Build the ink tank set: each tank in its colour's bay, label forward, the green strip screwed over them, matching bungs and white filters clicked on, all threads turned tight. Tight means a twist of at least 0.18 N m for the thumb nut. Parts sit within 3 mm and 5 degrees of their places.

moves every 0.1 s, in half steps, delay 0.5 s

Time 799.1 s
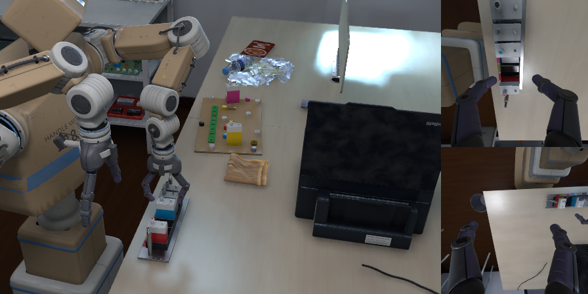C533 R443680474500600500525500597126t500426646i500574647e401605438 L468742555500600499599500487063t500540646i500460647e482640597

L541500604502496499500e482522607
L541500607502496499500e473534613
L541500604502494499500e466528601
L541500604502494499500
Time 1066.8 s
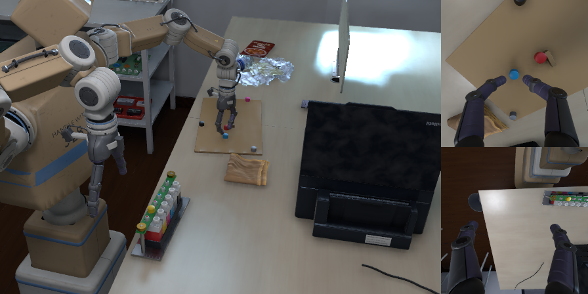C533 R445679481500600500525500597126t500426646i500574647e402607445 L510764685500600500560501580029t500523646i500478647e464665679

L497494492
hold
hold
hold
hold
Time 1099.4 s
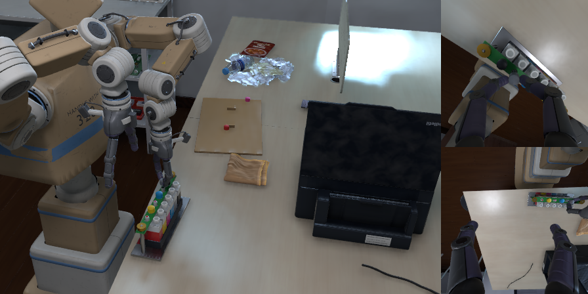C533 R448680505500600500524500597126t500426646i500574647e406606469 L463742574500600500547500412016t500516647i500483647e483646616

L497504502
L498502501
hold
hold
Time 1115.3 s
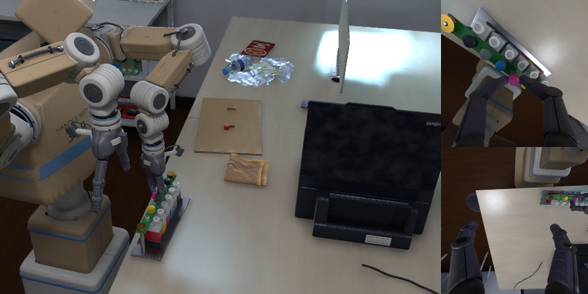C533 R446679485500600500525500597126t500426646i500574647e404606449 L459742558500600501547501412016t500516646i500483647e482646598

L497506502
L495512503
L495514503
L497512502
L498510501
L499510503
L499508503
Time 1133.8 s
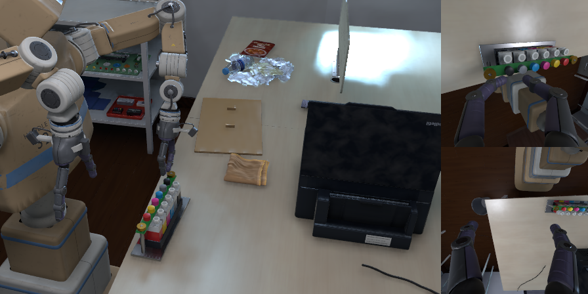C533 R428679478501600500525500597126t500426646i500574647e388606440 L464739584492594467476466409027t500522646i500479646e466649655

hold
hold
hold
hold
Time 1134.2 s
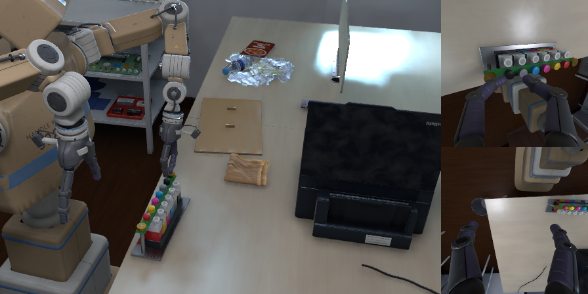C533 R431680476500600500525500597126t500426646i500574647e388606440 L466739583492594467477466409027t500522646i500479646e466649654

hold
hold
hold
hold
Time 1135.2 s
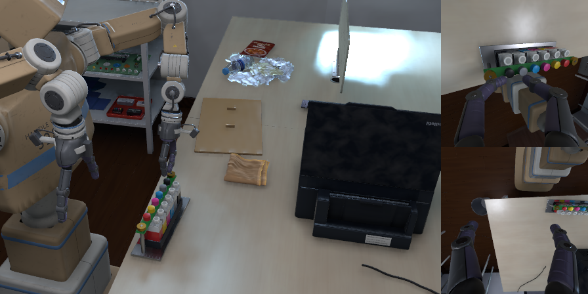C533 R430679477500600500525500597126t500426646i500574647e388606440 L465739583492594467477466409027t500522646i500479646e466649655

Lt500483489i500514499
Lt500492494i500509500
Lt500496495i500521492
Lt500510501i500523475
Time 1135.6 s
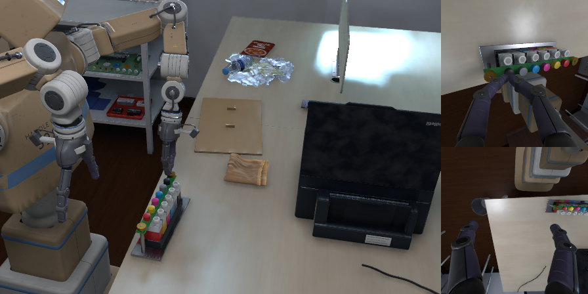C533 R430679477500600500525500597126t500426646i500574647e388606440 L465739583492594467477466409000t500490647i500479654e466649655

Lt500516500i500521458
Lt500518501i500514459
Lt500518503i500512468
Lt500508500i500501483
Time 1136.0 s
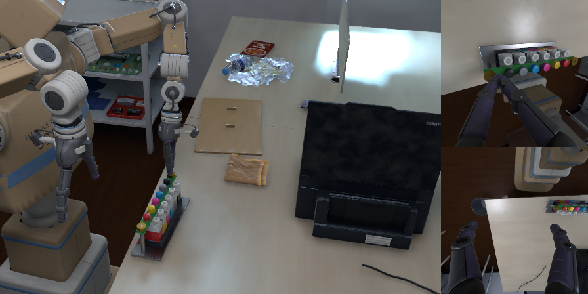C533 R430679477500600500525500597126t500426646i500574647e388606440 L465739583492594467477466409000t500479644i500469657e466649655

Lt500503500
Li500499496
L498504501i500500497
L498514501t500499501
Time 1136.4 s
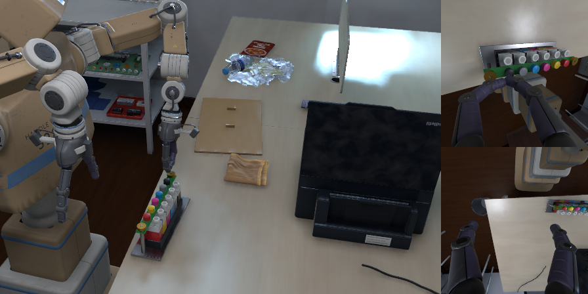C533 R430679477500600500525500597126t500426646i500574647e388606440 L465739583492594467477466409000t500494645i500486627e466649655

L497518502i500501499
L497514502
L497506499t500499500i500501500
L497502499
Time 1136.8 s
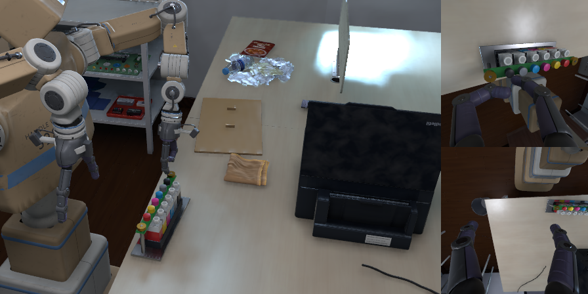C533 R430679477500600500525500597126t500426646i500574647e388606440 L465739583492594467477466409000t500502645i500487611e466649655

hold
hold
hold
L498502501
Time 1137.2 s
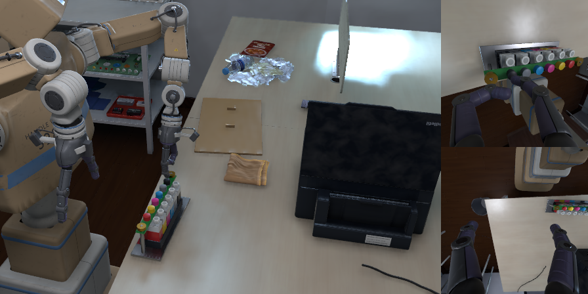C533 R430679477500600500525500597126t500426646i500574647e388606440 L465743583492594467477466409000t500501646i500488609e466651654

L498506501
L498512501
L497516499
L498522501
L499526503t500501502
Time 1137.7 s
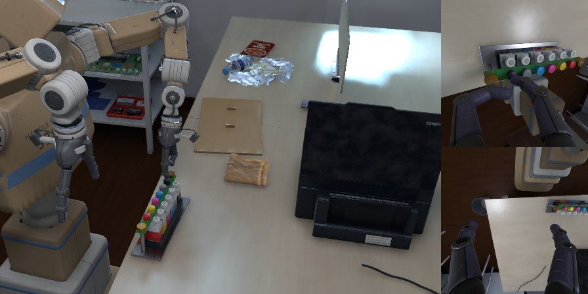C533 R430679477500600500525500597126t500426646i500574647e388606440 L465743583492594467477466409000t500500646i500488609e466651654

L501526504t500501503
L500524507t500501503
L500514507t500501504
L500504507t500502504
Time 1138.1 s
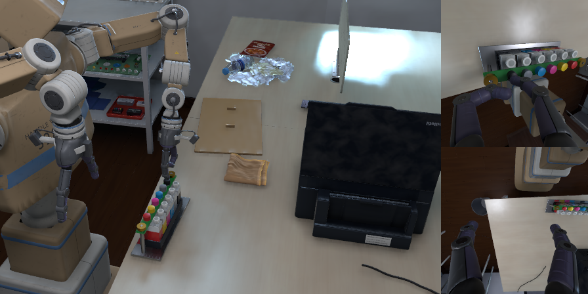C533 R430679477500600500525500597126t500426646i500574647e388606440 L465745583492594466477465409000t500499644i500488609e466653654

L499492506t500502504
L498484501t500503504
L493482485
L488484470t500500499
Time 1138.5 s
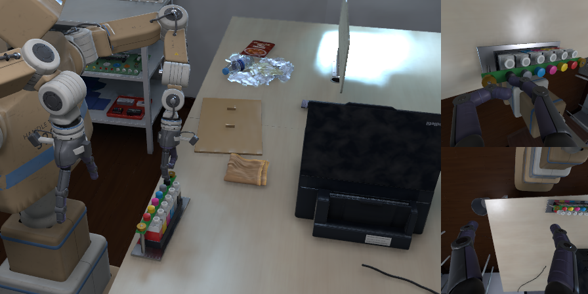C533 R430680476500600500525500597126t500426646i500574647e389606440 L465745582492594466476465409000t500498643i500488609e467653654

L486494464500500500500
L487502465
L490508478
L496510493
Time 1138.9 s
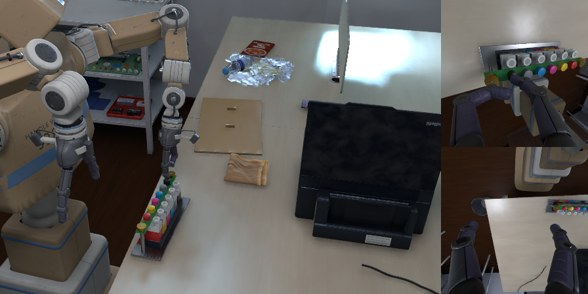C533 R431680477500600500525500597126t500426646i500574647e388606440 L465744583492594467477466409000t500500647i500488609e466652654

L498514501
L498518501e503510493
L499522503e504508495
L501526504
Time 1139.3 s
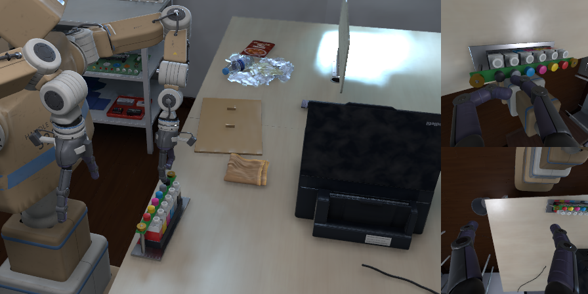C533 R430679477500600500525500597126t500426646i500574647e388606440 L463743576492594467477466409000t500500646i500488609e469652648

L501526504
hold
L500514507t500502504
L500504507
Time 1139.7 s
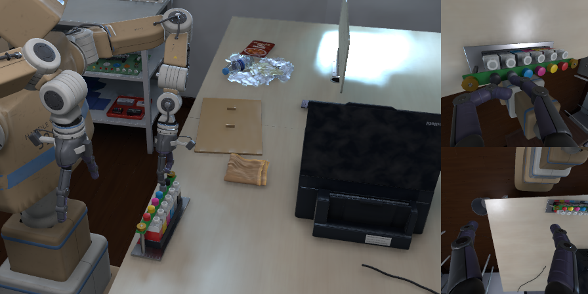C533 R430679477500600500525500597126t500426646i500574647e388606440 L463745575492594466477465409000t500499645i500488609e470653647

L499492506t500502504
L498484501t500502503
L493482485
L489484472t500500499
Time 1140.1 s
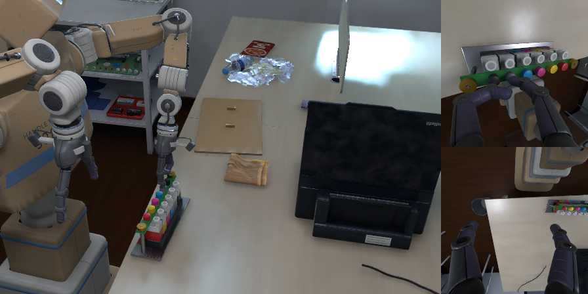C533 R430680476500600500525500597126t500426646i500574647e389606440 L463745574492594466477465409000t500498643i500488609e470653646

L489494462
L489502462t500499499
L492508477
L496512493
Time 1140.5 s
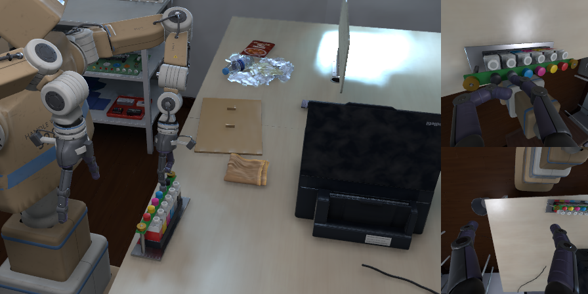C533 R431680477500600500525500597126t500426646i500574647e388606440 L463744575491594467477466409000t500500647i500488609e470652646

L498514501
L499516503
L498522504
L499528506
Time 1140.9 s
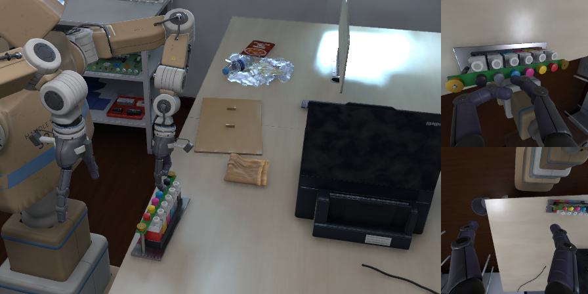C533 R430679477500600500525500597126t500426646i500574647e388606440 L461743568492594467477466409000t500500646i500488609e472651639

L500528507
hold
L499516510t500501502
L499504510
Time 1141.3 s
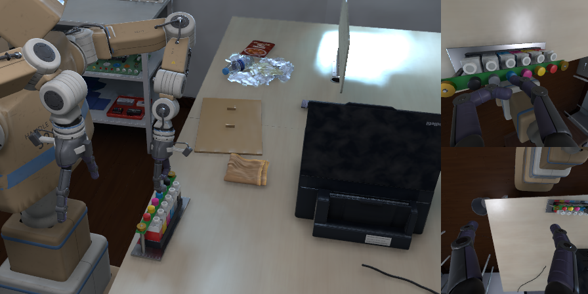C533 R430679477500600500525500597126t500426646i500574647e388606440 L461745566492594466477465409000t500499646i500488609e473653638

L500494507t500501503
L497484502
L493480485t500501502
L489484472t500499500
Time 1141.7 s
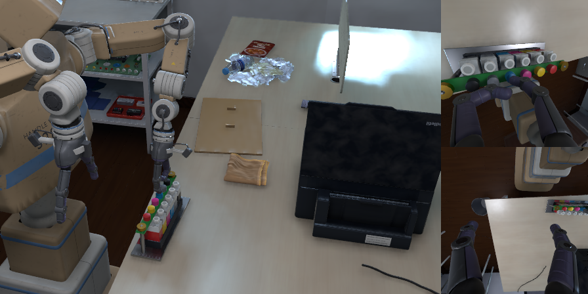C533 R430679476500600500525500597126t500426646i500574647e389606440 L461745566492594466477465409000t500499644i500488609e473654638

L488494463t500499499e508492461
L489502464
L493502478
L496500493
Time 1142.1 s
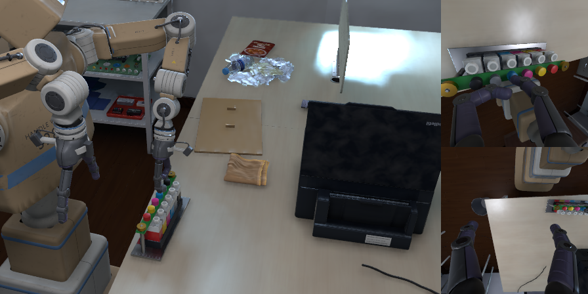C533 R431680477500600500525500597126t500426646i500574647e388606440 L461744567491594467477466409000t500500647i500488609e472652638

hold
hold
hold
hold
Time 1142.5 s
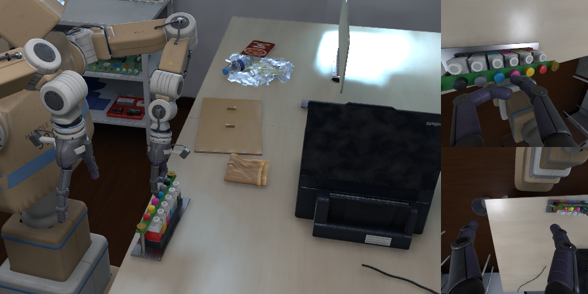C533 R430679477500600500525500597126t500426646i500574647e388606440 L459743560492594467477466409000t500500647i500488609e474651630

L499498503
hold
hold
hold
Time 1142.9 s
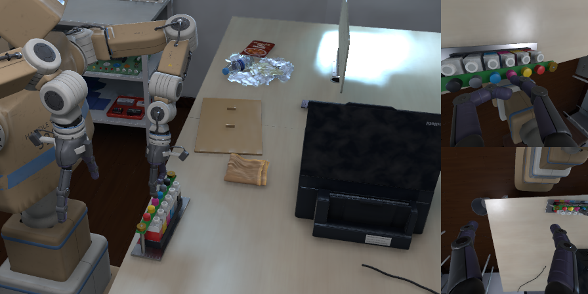C533 R430679477500600500525500597126t500426646i500574647e388606440 L459743559492594467477466409000t500500646i500488609e474651629

L498504501
L499510503
L499514503
L497518502
L497522502
L498526504t500502502
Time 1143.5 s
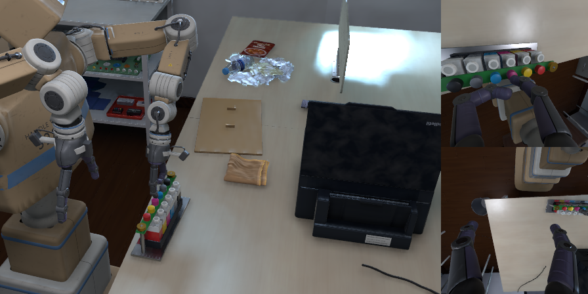C533 R430679477500600500525500597126t500426646i500574647e388606440 L459743559492594467477466409000t500500646i500488609e474651630

L497526507t500503502
Lt500503503
L498516508t500503504
L498502508t500503505
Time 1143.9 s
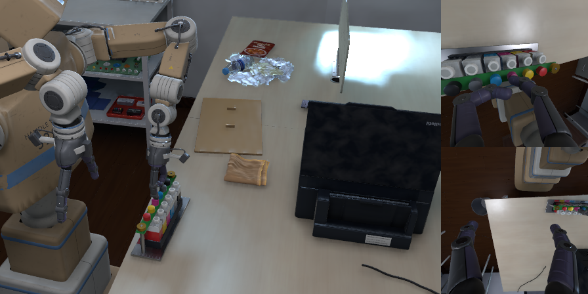C533 R430679477500600500525500597126t500426646i500574647e388606440 L459745559492594466477465409000t500498644i500488609e474653630

L497492507t500502504
L496484501t500502503
L492482484
L488486470t500499499
